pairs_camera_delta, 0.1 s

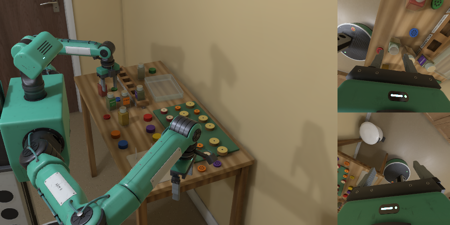R 45 223 1238, -1 83 55, -37 51 -78, 110. L -306 -132 2037, -1 83 55, 78 -34 53, 57. Base. Camera 1154, 1 -83 -55

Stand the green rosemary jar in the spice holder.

R: rotation rx=+0.1 ry=+0.0 rz=+0.0 | L: position x=-1 y=+14 z=+10 rotation rx=+0.0 ry=+2.5 rz=+1.7 | base forward=+0 left=+0 turn_left=+0.0
